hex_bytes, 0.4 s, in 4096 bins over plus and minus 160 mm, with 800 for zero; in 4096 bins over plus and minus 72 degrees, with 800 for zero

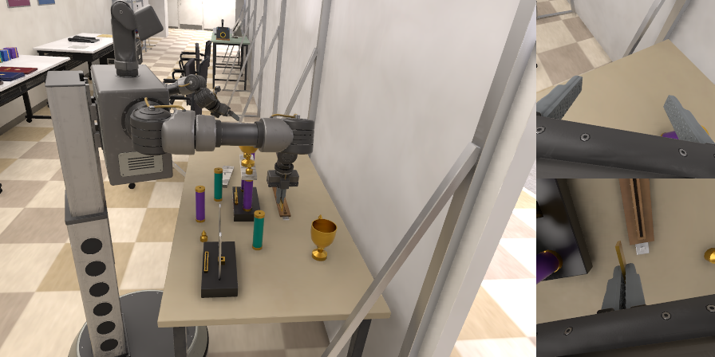R 96 696 1214, -1 100 9, 99 0 16, 4. L -161 565 1809, 48 57 66, 81 0 -59, 110. Base. Camera 786, 3 45 89, 100 -7 0

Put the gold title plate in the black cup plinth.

8D39FE4D6800800800F74800800800800800800000800800800
